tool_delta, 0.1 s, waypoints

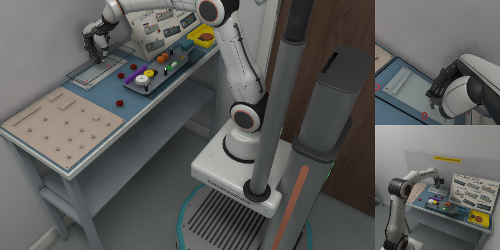R -364 801 1204, 1 100 -1, -82 1 57, 8, tips 21 53 175, 33 82 177, 8 82 176, -14 58 81, -31 59 74. Base. Camera 872, 0 70 71, 100 0 0

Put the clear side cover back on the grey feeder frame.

R499464471500500500492t502526490i498487495m500488494r499501498l500500499 B500500500
